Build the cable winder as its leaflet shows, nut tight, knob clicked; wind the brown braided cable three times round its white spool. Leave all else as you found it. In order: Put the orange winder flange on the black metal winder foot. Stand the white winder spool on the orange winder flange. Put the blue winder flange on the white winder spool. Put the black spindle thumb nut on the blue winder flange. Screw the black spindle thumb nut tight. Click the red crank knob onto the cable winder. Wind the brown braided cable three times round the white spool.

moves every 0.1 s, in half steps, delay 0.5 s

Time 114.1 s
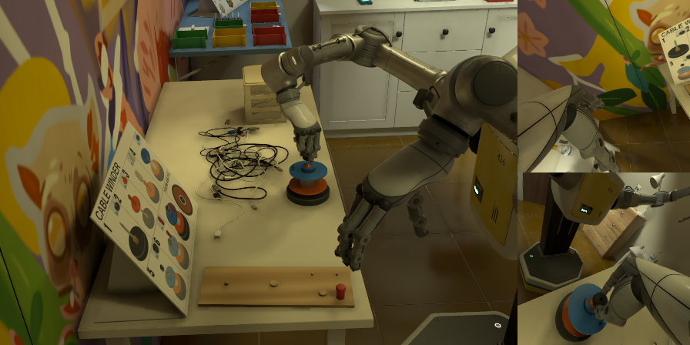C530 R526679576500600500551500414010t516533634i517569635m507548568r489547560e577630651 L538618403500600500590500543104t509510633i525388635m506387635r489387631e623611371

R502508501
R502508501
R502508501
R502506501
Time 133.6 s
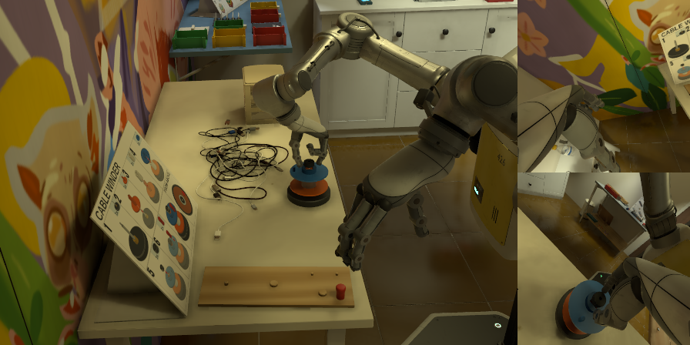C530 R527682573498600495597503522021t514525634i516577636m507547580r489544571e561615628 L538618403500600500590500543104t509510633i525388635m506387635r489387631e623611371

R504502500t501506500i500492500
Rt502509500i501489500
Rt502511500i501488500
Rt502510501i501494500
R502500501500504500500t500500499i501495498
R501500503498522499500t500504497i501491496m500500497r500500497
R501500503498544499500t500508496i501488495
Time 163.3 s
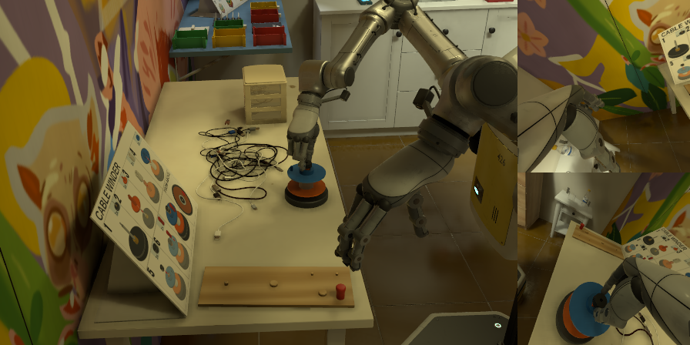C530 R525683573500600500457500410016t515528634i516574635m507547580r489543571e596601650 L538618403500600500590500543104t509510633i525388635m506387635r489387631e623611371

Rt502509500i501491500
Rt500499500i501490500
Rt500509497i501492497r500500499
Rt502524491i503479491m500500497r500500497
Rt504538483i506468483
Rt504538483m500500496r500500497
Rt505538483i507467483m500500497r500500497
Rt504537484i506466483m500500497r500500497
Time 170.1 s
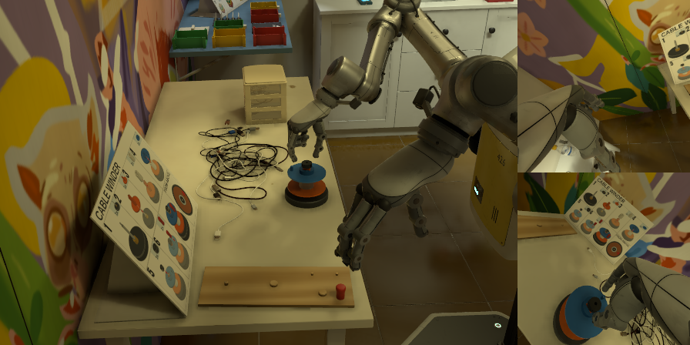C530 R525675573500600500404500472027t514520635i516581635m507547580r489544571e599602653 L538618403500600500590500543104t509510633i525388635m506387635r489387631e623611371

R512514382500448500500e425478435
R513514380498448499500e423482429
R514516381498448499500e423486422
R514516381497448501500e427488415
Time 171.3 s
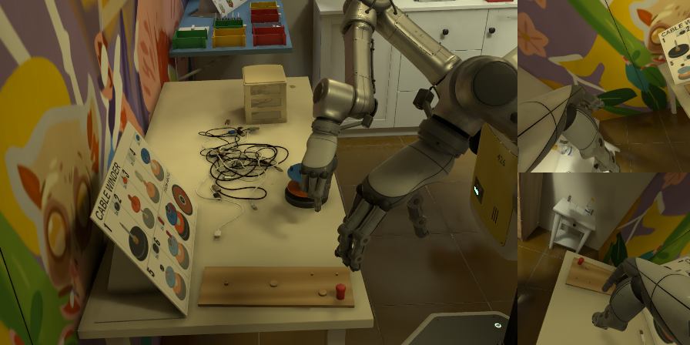C530 R531676510500600501469501405027t514520635i516581635m507547580r489544571e565590610 L538619403500600500590500543104t509510633i525388635m506387635r489387631e623611371

R511528425497464501500
R507534453497476501500
R505540473497488501500
R505544484
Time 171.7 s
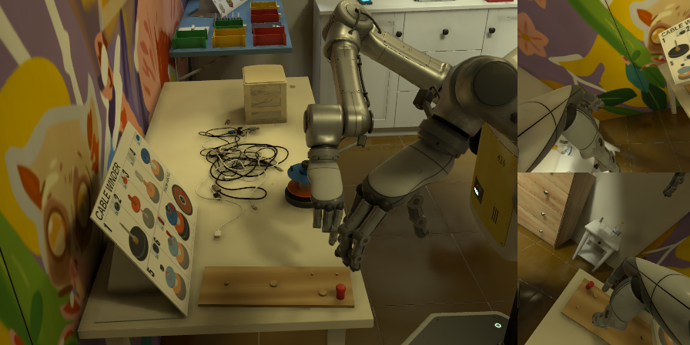C530 R533680485500600501507501400027t514520635i516581635m507547580r489544571e549604591 L538619403500600500590500543104t509510633i525388635m506387635r489387631e623611371

R504540493e493516484
R501530498
R502514501
hold
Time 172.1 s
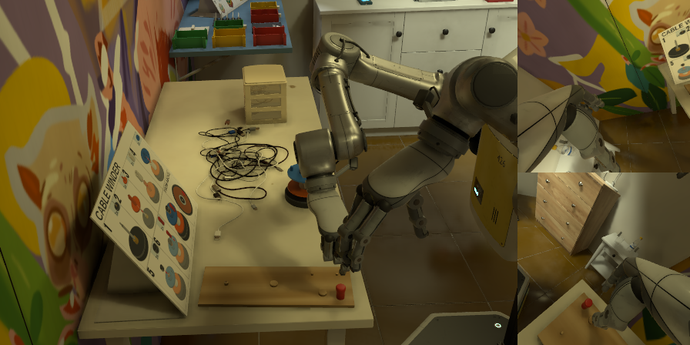C530 R534687473500600500527500404027t514520635i516581635m507547580r489544571e543616580 L538618403499600500590500543104t509510633i525388635m506387635r489387631e623611371

hold
hold
hold
hold
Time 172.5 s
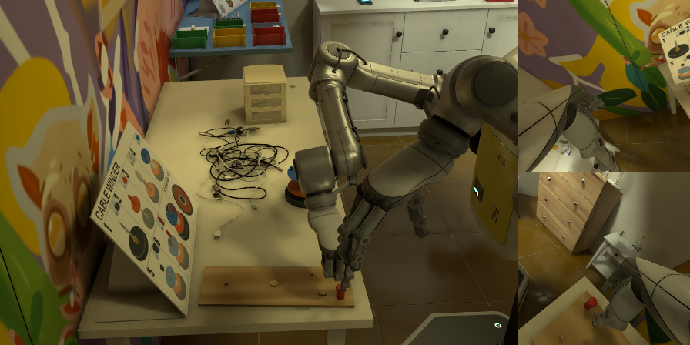C530 R534694471500600500526500404027t514520635i516581635m507547580r489544571e542619578 L538619403500600500590500543104t509510633i525388635m506387635r489387631e623611371

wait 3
R502498504
hold
hold
R501498503
hold
Rt500502500i500499500
R504508500t501506500i500495500
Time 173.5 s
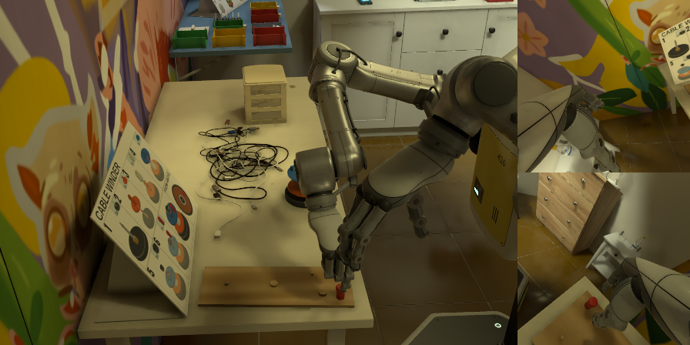C530 R534694472500600499526499404027t514520635i516581635m507547580r489544571e542618578 L538619403500600500590500543104t509510633i525388635m506387635r489387631e623611371

R510522499
R510528499t501506500i500495500
R507526500t501505500i500495500
R504516500t501505500i500495500
Rt501505500i500494500
Rt501505500i500494500
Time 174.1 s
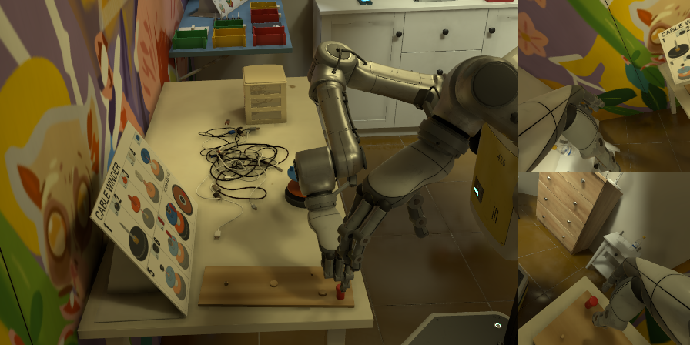C530 R535695471500600500526500404023t514524635i516578635m507547580r489544571e541619577 L538619403500600500590500543104t509510633i525388635m506387635r489387631e623611371

Rt501505500i501494500
Rt501505500i501494500
Rt501505500i501494500
Rt501512496i502488496m499500499r500500499
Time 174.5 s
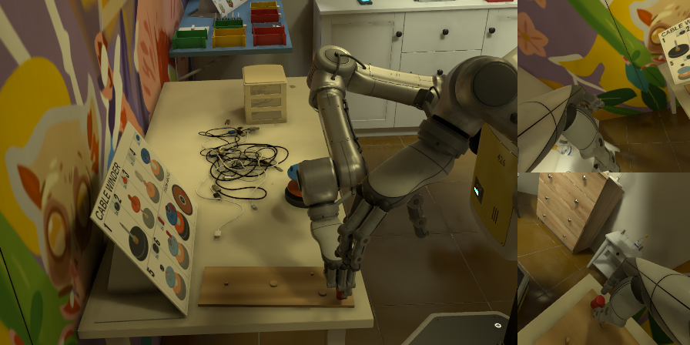C530 R536700471500600500526500404014t515530635i516572636m507547580r489544571e541621577 L538619403500600500590500543104t509510633i525388635m506387635r489387631e623611371

Rt503526490i504475489m500500497r500500497
Rt505538481i507464480
Rt505538481m500500497r500500497
Rt505538481i508464481m500500497r500500497
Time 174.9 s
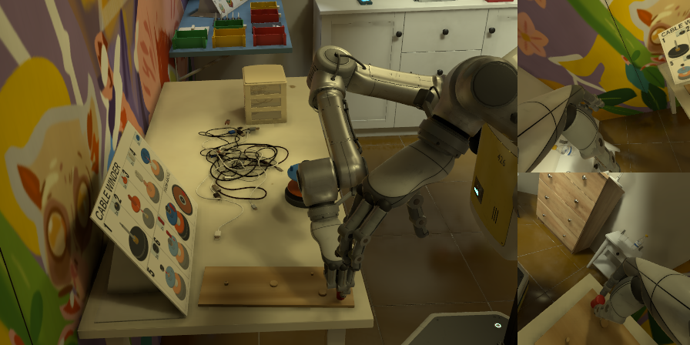C530 R536700471500600499526499404007t516534635i517567636m507547580r489544571e541621577 L538619403500600500590500543104t509510633i525388635m506387635r489387631e623611371

Rt505538482m500500497r500500497
Rt505537482m500500497r500500497
Rt505538482m500500497r500501497
Rt505538482m500500497r500501497
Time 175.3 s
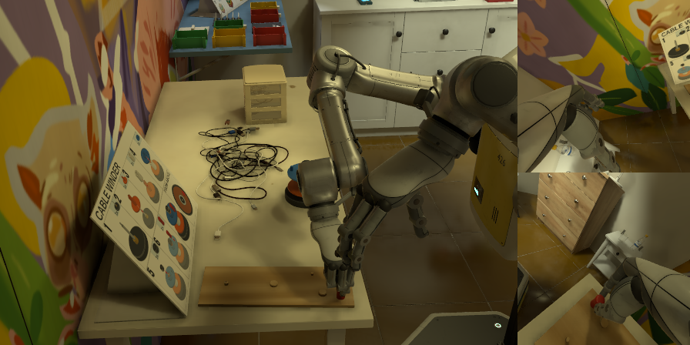C530 R536700471500600500526500404004t516536634i517565635m507547578r489544569e541621577 L538619403500600500590500543104t509510633i525388635m506387635r489387631e623611371

R502482501t505538482m500500497r500501497
R501460503t505538482m500500497e506482501
R501440503t505538482m500500497r500501498
R503430502t505538482m500501497
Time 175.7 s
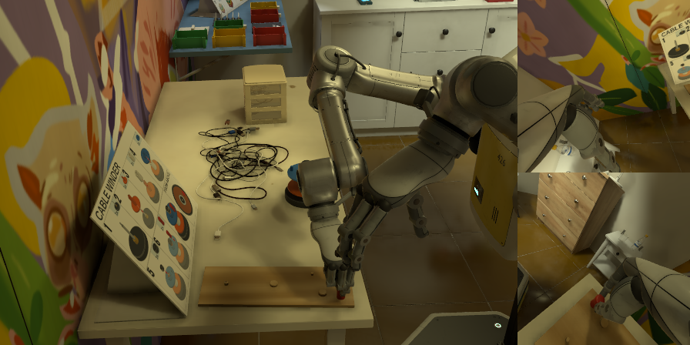C530 R536700471500600500526500404004t516536634i517565635m507548574r489544565e541621577 L538619403500600500590500543104t509510633i525388635m506387635r489387631e623611371

R502432508t505538482r500502499
R499438518t505538482
R495450541500504500500t504538482e511476537
R489464566500510500500t504538482e517472558
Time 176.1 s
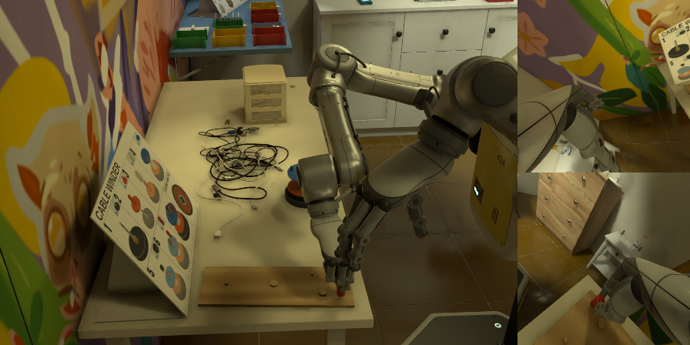C530 R535695471500600499526499404004t516536634i517565635m507548570r489545562e542617578 L538619403500600500590500543104t509510633i525388635m506387635r489387631e623611371

R485474593500514500500t504538482e521478582
R482482614501516498500t504538482e528488602
R479486627501518498500t504538482e536492609
R478488629503518499500t504538482e541498608
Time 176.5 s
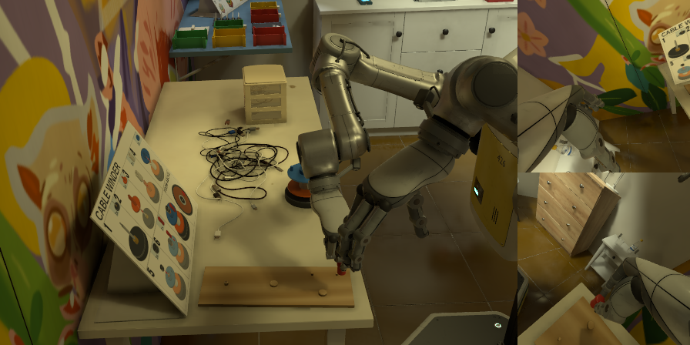C530 R535682474500600499526499403004t516536634i517565635m507549568r489547560e544612583 L538619403500600500590500543104t509510633i525388635m506387635r489387631e623611371

R479488627503516499500t504538482e546502603
R479488627501516498500t504538482e551506599
R478486629501518498500t504538482e556506593
R478488629503518499500t504538482e561508587
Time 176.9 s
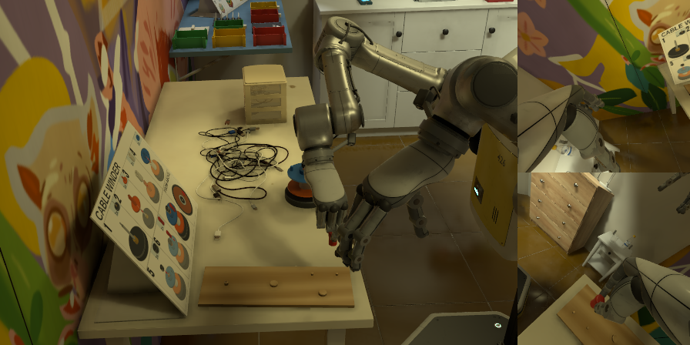C530 R531677494500600499515499401004t516536634i517565635m507549568r489547560e551608604 L538619403500600500590500543104t509510633i525388635m506387635r489387631e623611371

R479488627503518499500t504538482e562512580
R478488629503516499500t504538482e563512574
R478486629503516499500t504538482e564512565
R477488626503518499500t504538482e562512557
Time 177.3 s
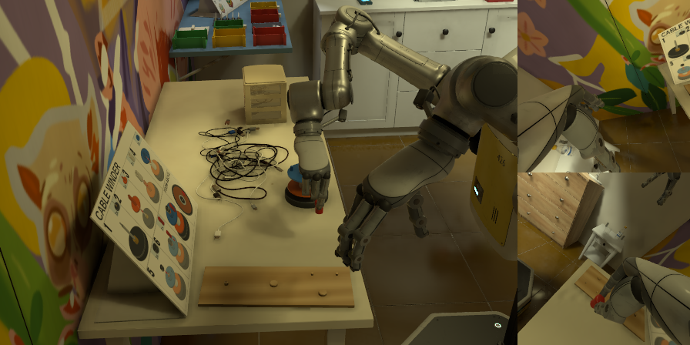C530 R526674521500600499503499400004t516536634i517565635m507549568r489547560e563608627 L538619403500600500590500543104t509510633i525388635m506387635r489387631e623611371

R480492618500518500500t504538482e558512548
R481496607500516500500t504538482
R486512580503510499500t504538482
R492526549503506499500t504538482
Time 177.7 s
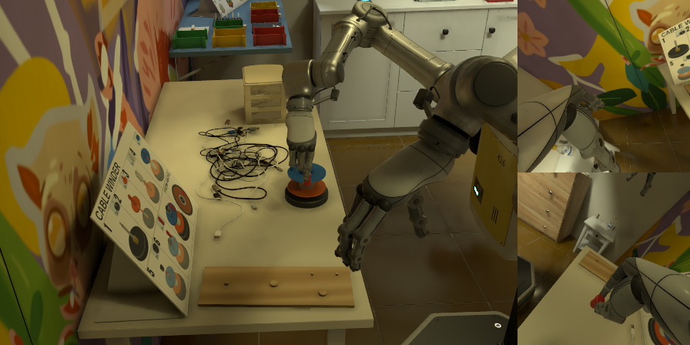C530 R521671548500600499490499401004t516536634i517565635m507549568r489547560e577611643 L538618403500600500590500543104t509510633i525388635m506387635r489387631e623611371

R496534523t504538482
R499532509t504538482
R501522503t504538482
Rt504538482
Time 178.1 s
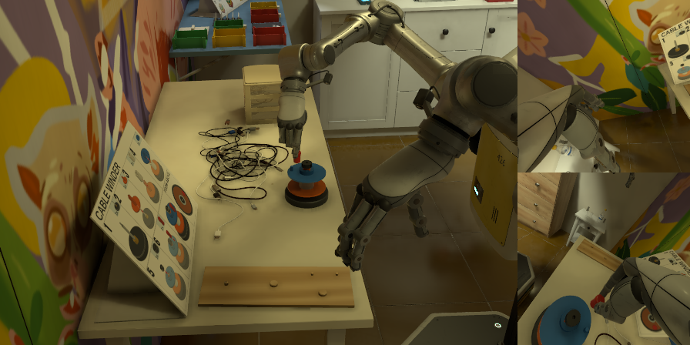C530 R517670572500600499478499403004t516536634i517565635m507549568r489547560e588613652 L538618403499600500590500543104t509510633i525388635m506387635r489387631e623611371

Rt504538482
Rt504538482
Rt504538482
Rt504538482
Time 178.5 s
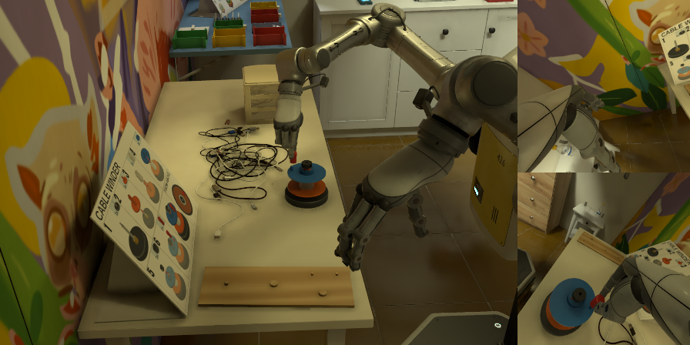C530 R516677576500600500476500403004t516536634i517565635m507549568r489547560e588616654 L538618403500600500590500543104t509510633i525388635m506387635r489387631e623611371

Rt504538482
Rt504538482
Rt504538482
Rt504538482
Rt504538482
R498500499498500499500t504538482
R494500499t504538482
R496500500497500501500t504538482
Rt504538482
Rt504538482
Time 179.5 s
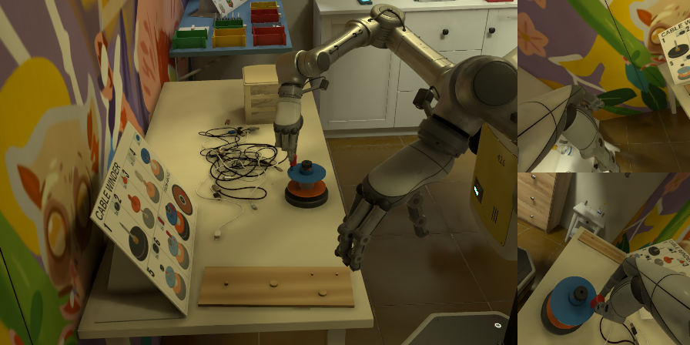C530 R516678576500600500476500403004t516536634i517565635m507549568r489547560e588616654 L538618403500600500590500543104t509510633i525388635m506387635r489387631e623611371

Rt504538482
Rt504538482
Rt504538482
Rt504538482
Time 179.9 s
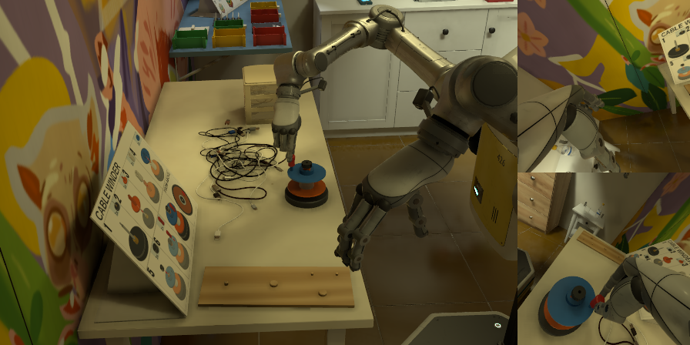C530 R515678576500600498476498403004t516536634i517565635m507549568r489547560e588617653 L538619403500600500590500543104t509510633i525388635m506387635r489387631e623611371

Rt504538482
Rt504538482
Rt504538482
Rt504538482
R502502501t504538482
R502506501t504538482
R502510501t504538482
R502510501t504538482
R502508501t504538482
R502508501t504538482
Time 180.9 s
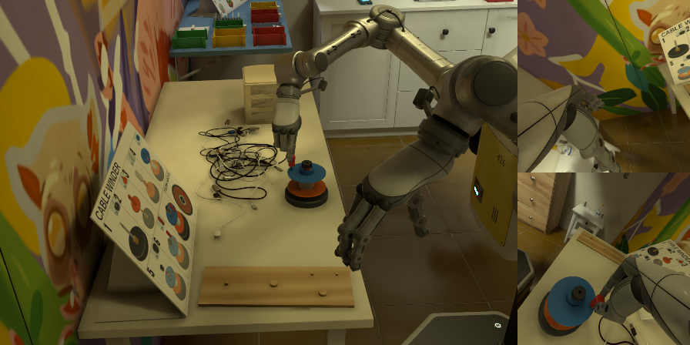C530 R515678576500600498476498403004t516536634i517565635m507549568r489547560e588617653 L538618403500600500590500543104t509510633i525388635m506387635r489387631e623611371

R502508501t504538482
R502508501t504538482
R502508501t504538482e495498497
R502510501t504538482e495498497
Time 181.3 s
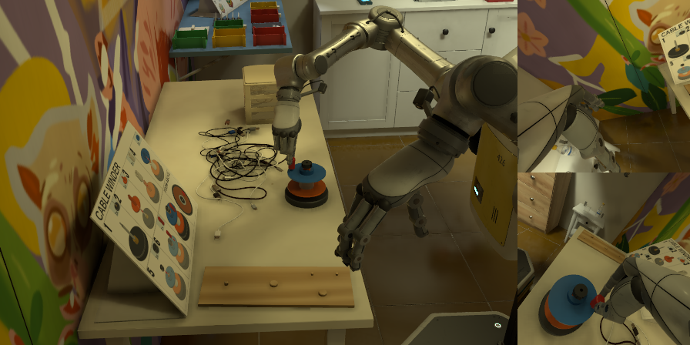C530 R515681576500600498476498403004t516536634i517565635m507549568r489547560e587617654 L538618403500600500590500543104t509510633i525388635m506387635r489387631e623611371

R503510499t504538482
R503512499t504538482
R503516502t504538482
R503520502t504538482
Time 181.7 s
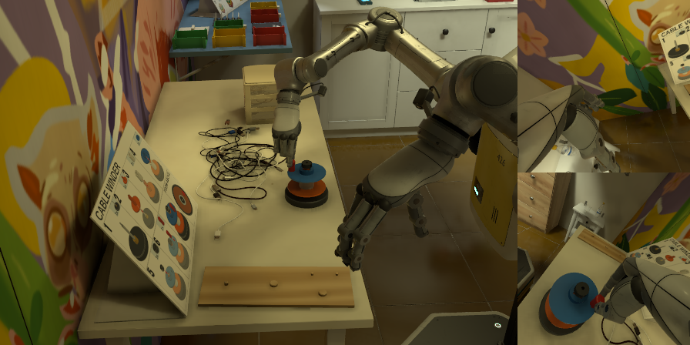C530 R515683576500600498476498403004t516536634i517565635m507549568r489547560e587618654 L538618403500600500590500543104t509510633i525388635m506387635r489387631e623611371

Rt504538482
Rt505538482
R504514500t505538482
R504510500t505538482
